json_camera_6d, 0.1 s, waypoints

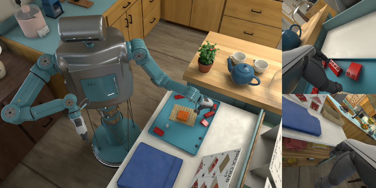R -302 228 1309, 6 63 78, 34 72 -60, 54, tips 15 0 124, 16 95 125, 6 43 74. L 396 109 1477, 5 63 78, -97 22 -11, 47, tips 15 -4 124, 15 -89 126, 6 -44 74. Base. Camera 2130, -6 -62 -78
{"right": {"position": [-0.302, 0.228, 1.309], "rotation": [0.937, -0.304, 0.173, 0.344, 0.719, -0.604], "gripper": 0.054, "thumb": [0.015, 0.000, 0.124], "index": [0.016, 0.095, 0.125], "middle": [0.006, 0.043, 0.074]}, "left": {"position": [0.396, 0.109, 1.477], "rotation": [0.239, 0.748, -0.619, -0.970, 0.218, -0.110], "gripper": 0.047, "thumb": [0.015, -0.004, 0.124], "index": [0.015, -0.089, 0.126], "middle": [0.006, -0.044, 0.074]}, "base": [0.000, 0.000, 0.000]}

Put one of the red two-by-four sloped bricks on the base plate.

{"right": {"position": [-0.301, 0.229, 1.309], "rotation": [0.937, -0.304, 0.173, 0.345, 0.719, -0.603], "gripper": 0.055, "thumb": [0.015, -0.001, 0.124], "index": [0.016, 0.095, 0.125], "middle": [0.006, 0.043, 0.074]}, "left": {"position": [0.427, 0.102, 1.483], "rotation": [0.443, 0.685, -0.578, -0.894, 0.380, -0.236], "gripper": 0.047, "thumb": [0.015, -0.003, 0.125], "index": [0.015, -0.090, 0.126], "middle": [0.006, -0.044, 0.075]}, "base": [0.000, 0.000, 0.000]}
